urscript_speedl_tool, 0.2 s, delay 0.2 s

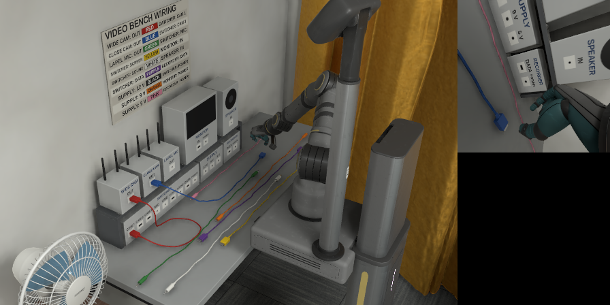R 125 1096 1886, 16 87 48, -87 -11 48, 18, tips 12 18 105, 13 61 105, 5 37 62. Base. Camera 1174, 0 52 85, 100 0 0

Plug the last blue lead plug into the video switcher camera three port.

speedl(in_tool([0.003, -0.002, 0.005, 0.00, 0.00, 0.00]), a=5)
rq_move(199)
set_thumb([0.000, 0.000, 0.000])
set_index([0.000, 0.000, 0.000])
set_middle([0.000, 0.000, 0.000])
set_base([0.000, 0.000, 0.00])
